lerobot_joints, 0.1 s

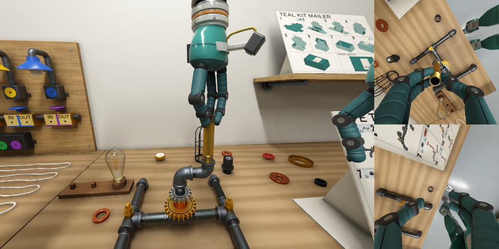R joints 90 66 -72 112 -82 88 23, 416 -190 223, 0 0 -100, -75 -67 0, 47, tips 0 -32 145, 12 31 147, -12 31 146. L joints 99 42 -72 90 99 -91 51, 466 49 258, 1 -3 -100, -95 32 -2, 10, tips 0 14 144, 12 -13 147, -12 -13 146. Torso joints 487. Base. Head 14 15. Camera 199 23 313, 94 24 -25, 25 -97 0
{"right_j1.pos": 89.7, "right_j2.pos": 65.9, "right_j3.pos": -71.9, "right_j4.pos": 111.8, "right_j5.pos": -82.0, "right_j6.pos": 88.2, "right_j7.pos": 23.4, "right_grip.pos": 37, "right_thumb_x.pos": 0.0, "right_thumb_y.pos": -32.4, "right_thumb_z.pos": 145.2, "right_index_x.pos": 11.5, "right_index_y.pos": 31.2, "right_index_z.pos": 146.8, "right_middle_x.pos": -11.5, "right_middle_y.pos": 31.4, "right_middle_z.pos": 146.4, "left_j1.pos": 99.3, "left_j2.pos": 42.0, "left_j3.pos": -72.3, "left_j4.pos": 90.3, "left_j5.pos": 98.8, "left_j6.pos": -91.2, "left_j7.pos": 50.7, "left_grip.pos": 8, "left_thumb_x.pos": 0.0, "left_thumb_y.pos": 14.2, "left_thumb_z.pos": 144.5, "left_index_x.pos": 11.5, "left_index_y.pos": -12.8, "left_index_z.pos": 146.6, "left_middle_x.pos": -11.5, "left_middle_y.pos": -12.6, "left_middle_z.pos": 146.2, "t1.pos": 486.7, "forward.pos": 0.0, "left.pos": 0.0, "turn_left.pos": 0.0, "pan.pos": 14.3, "tilt.pos": 14.6}

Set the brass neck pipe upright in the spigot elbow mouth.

{"right_j1.pos": 89.6, "right_j2.pos": 65.9, "right_j3.pos": -71.9, "right_j4.pos": 111.8, "right_j5.pos": -82.0, "right_j6.pos": 88.1, "right_j7.pos": 23.4, "right_grip.pos": 37, "right_thumb_x.pos": 0.0, "right_thumb_y.pos": -32.5, "right_thumb_z.pos": 144.6, "right_index_x.pos": 11.5, "right_index_y.pos": 31.1, "right_index_z.pos": 146.9, "right_middle_x.pos": -11.5, "right_middle_y.pos": 31.1, "right_middle_z.pos": 146.4, "left_j1.pos": 99.5, "left_j2.pos": 41.9, "left_j3.pos": -72.2, "left_j4.pos": 90.1, "left_j5.pos": 99.0, "left_j6.pos": -91.5, "left_j7.pos": 50.4, "left_grip.pos": 0, "left_thumb_x.pos": 0.0, "left_thumb_y.pos": -8.8, "left_thumb_z.pos": 132.4, "left_index_x.pos": 11.5, "left_index_y.pos": 8.1, "left_index_z.pos": 136.5, "left_middle_x.pos": -11.5, "left_middle_y.pos": 5.5, "left_middle_z.pos": 137.5, "t1.pos": 487.1, "forward.pos": 0.0, "left.pos": 0.0, "turn_left.pos": 0.0, "pan.pos": 14.3, "tilt.pos": 14.6}
